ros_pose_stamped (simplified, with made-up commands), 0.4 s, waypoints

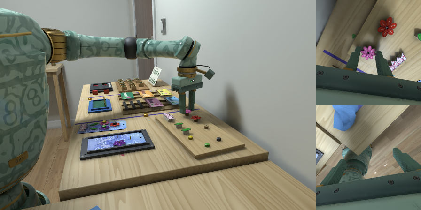R 385 -255 1025, 0 0 -100, 0 -100 0, 110. L 559 365 837, 0 -1 -100, -53 -85 0, 36. Base. Camera 702 -398 1103, -30 90 -31, 95 30 -3
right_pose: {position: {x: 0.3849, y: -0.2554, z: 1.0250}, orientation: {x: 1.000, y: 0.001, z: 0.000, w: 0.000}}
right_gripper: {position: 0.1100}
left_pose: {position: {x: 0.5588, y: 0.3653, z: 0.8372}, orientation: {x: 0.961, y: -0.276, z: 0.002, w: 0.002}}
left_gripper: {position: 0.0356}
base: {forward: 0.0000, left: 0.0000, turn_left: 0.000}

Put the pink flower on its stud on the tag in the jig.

right_pose: {position: {x: 0.3847, y: -0.2556, z: 1.0250}, orientation: {x: 1.000, y: 0.001, z: 0.000, w: 0.000}}
left_pose: {position: {x: 0.4899, y: 0.2696, z: 0.8667}, orientation: {x: 0.933, y: -0.360, z: 0.002, w: 0.002}}
left_gripper: {position: 0.0272}
base: {forward: 0.0001, left: 0.0001, turn_left: 0.000}
